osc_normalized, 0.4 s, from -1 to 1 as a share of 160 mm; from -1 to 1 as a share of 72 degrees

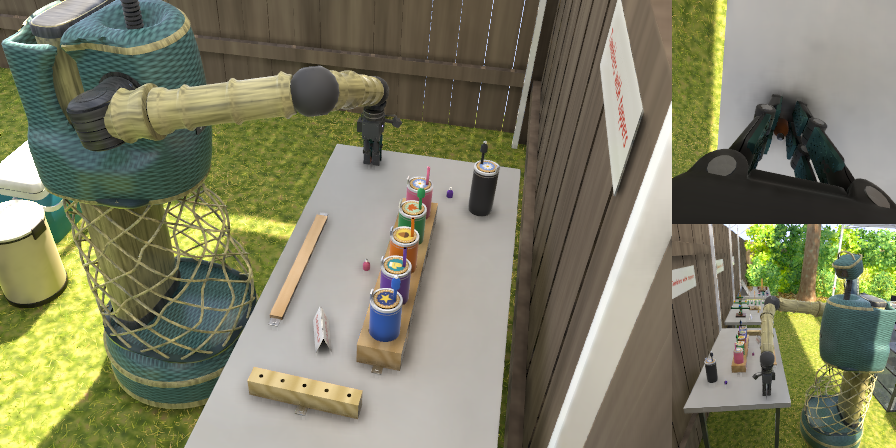R 582 352 20, 1 0 -100, 7 -100 0, 17. Base. Camera 1065 -1313 1147, -27 73 -63, 94 34 -1

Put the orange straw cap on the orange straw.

[0.001, 0.000, 0.015, 0.000, 0.000, 0.000, 0.83, 0.000, 0.000, 0.000]
